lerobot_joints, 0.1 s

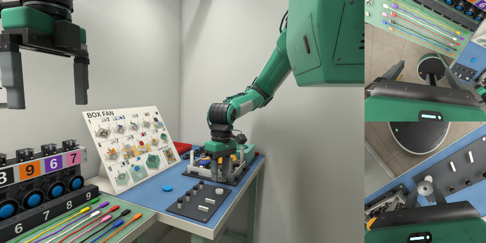R joints 27 53 -74 128 39 -83 -76, 318 -216 58, 0 0 -100, 53 85 0, 41. L joints 67 48 -64 113 79 -103 61, 529 229 322, 0 0 -100, 0 -100 0, 110. Torso joints 791. Base. Camera 228 511 336, 29 -95 -13, -96 -30 1
{"right_j1.pos": 27.2, "right_j2.pos": 53.5, "right_j3.pos": -74.4, "right_j4.pos": 127.7, "right_j5.pos": 39.4, "right_j6.pos": -82.8, "right_j7.pos": -75.5, "right_grip.pos": 37, "left_j1.pos": 67.2, "left_j2.pos": 47.9, "left_j3.pos": -64.4, "left_j4.pos": 113.5, "left_j5.pos": 79.1, "left_j6.pos": -103.3, "left_j7.pos": 60.9, "left_grip.pos": 100, "t1.pos": 791.4, "forward.pos": 0.0, "left.pos": 0.0, "turn_left.pos": 0.0}

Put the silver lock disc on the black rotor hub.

{"right_j1.pos": 29.4, "right_j2.pos": 61.2, "right_j3.pos": -71.4, "right_j4.pos": 131.8, "right_j5.pos": 45.7, "right_j6.pos": -81.7, "right_j7.pos": -78.7, "right_grip.pos": 28, "left_j1.pos": 67.2, "left_j2.pos": 47.9, "left_j3.pos": -64.4, "left_j4.pos": 113.5, "left_j5.pos": 79.1, "left_j6.pos": -103.3, "left_j7.pos": 60.9, "left_grip.pos": 100, "t1.pos": 791.5, "forward.pos": 0.0, "left.pos": 0.0, "turn_left.pos": 0.0}
